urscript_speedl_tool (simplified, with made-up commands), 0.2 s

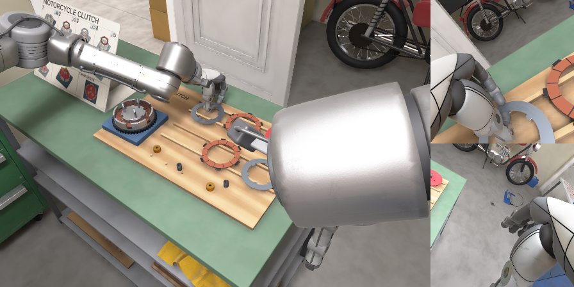R 144 355 219, 0 100 0, 76 0 65, 104, tips 9 -10 133, 25 112 135, 7 113 135, -11 113 131. L -10 639 800, 10 99 -3, -60 3 -80, 3, tips 17 -37 122, 19 -64 123, 7 -47 75, -11 -45 66. Camera 659, -1 71 71, 100 2 0

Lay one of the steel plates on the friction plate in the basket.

right: speedl(in_tool([0.000, 0.002, 0.001, 0.00, 0.00, 0.00]), a=5)
right: rq_move(0)
right: set_thumb([0.000, 0.000, 0.000])
right: set_index([0.000, 0.000, 0.000])
right: set_middle([0.000, 0.000, 0.000])
right: set_ring([0.000, 0.000, 0.000])
left: speedl(in_tool([0.006, -0.003, -0.059, 0.00, 0.00, 0.00]), a=5)
left: rq_move(255)
left: set_thumb([0.000, 0.000, 0.000])
left: set_index([0.000, 0.000, 0.000])
left: set_middle([0.000, 0.000, 0.000])
left: set_ring([0.000, 0.000, 0.000])
